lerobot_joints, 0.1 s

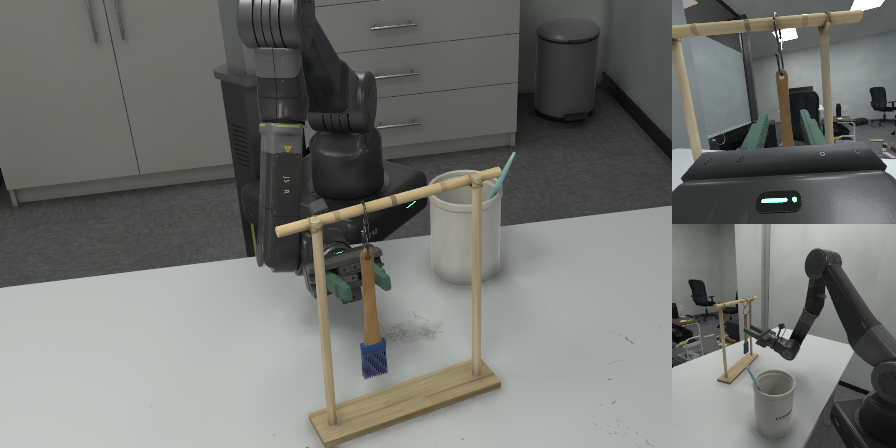R joints 65 55 99 148 86 14, 464 -459 950, 81 -50 30, -52 -85 0, 45. Torso joints 379. Camera 1123 -1253 1677, -57 64 -52, 78 63 -8
{"j1.pos": 65.0, "j2.pos": 55.5, "j3.pos": 98.6, "j4.pos": 148.4, "j5.pos": 85.9, "j6.pos": 14.1, "grip.pos": 41, "t1.pos": 379.3}

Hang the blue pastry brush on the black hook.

{"j1.pos": 67.9, "j2.pos": 51.3, "j3.pos": 104.4, "j4.pos": 144.9, "j5.pos": 84.9, "j6.pos": 14.3, "grip.pos": 41, "t1.pos": 379.5}
